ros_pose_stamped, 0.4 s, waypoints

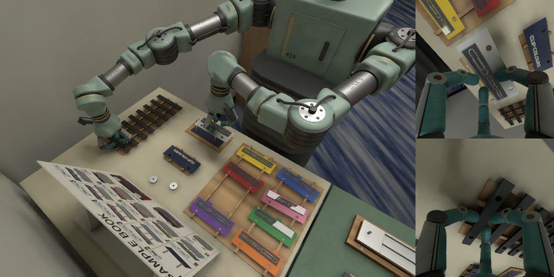R 616 -416 3, -9 0 -100, -99 -5 9, 20, tips 0 -19 132, 14 11 132, -14 11 131. L 366 -135 95, 4 1 -100, 100 5 4, 25, tips 0 26 133, 15 -11 131, -14 -11 131. Base. Camera 820 204 708, -49 -41 -77, -65 76 1
right_pose: {position: {x: 0.6164, y: -0.4157, z: 0.0034}, orientation: {x: 0.724, y: -0.688, z: -0.033, w: 0.033}}
right_gripper: {position: 0.0198}
right_thumb: {thumb_x: 0.0000, thumb_y: -0.0190, thumb_z: 0.1323}
right_index: {index_x: 0.0137, index_y: 0.0106, index_z: 0.1317}
right_middle: {middle_x: -0.0138, middle_y: 0.0106, middle_z: 0.1315}
left_pose: {position: {x: 0.3658, y: -0.1354, z: 0.0947}, orientation: {x: 0.689, y: 0.724, z: 0.015, w: 0.012}}
left_gripper: {position: 0.0251}
left_thumb: {thumb_x: 0.0000, thumb_y: 0.0256, thumb_z: 0.1329}
left_index: {index_x: 0.0147, index_y: -0.0107, index_z: 0.1307}
left_middle: {middle_x: -0.0144, middle_y: -0.0107, middle_z: 0.1307}
base: {forward: 0.0000, left: 0.0000, turn_left: 0.000}

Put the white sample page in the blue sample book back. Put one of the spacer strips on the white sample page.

right_pose: {position: {x: 0.6156, y: -0.4167, z: 0.0010}, orientation: {x: 0.724, y: -0.688, z: -0.033, w: 0.034}}
right_gripper: {position: 0.0050}
right_thumb: {thumb_x: 0.0000, thumb_y: -0.0141, thumb_z: 0.1304}
right_index: {index_x: 0.0128, index_y: 0.0067, index_z: 0.1310}
right_middle: {middle_x: -0.0121, middle_y: 0.0065, middle_z: 0.1297}
left_pose: {position: {x: 0.3243, y: -0.1843, z: 0.0812}, orientation: {x: 0.688, y: 0.725, z: 0.024, w: 0.025}}
left_gripper: {position: 0.0101}
left_thumb: {thumb_x: 0.0000, thumb_y: 0.0216, thumb_z: 0.1309}
left_index: {index_x: 0.0134, index_y: -0.0074, index_z: 0.1293}
left_middle: {middle_x: -0.0131, middle_y: -0.0074, middle_z: 0.1293}
base: {forward: 0.0000, left: -0.0001, turn_left: 0.000}
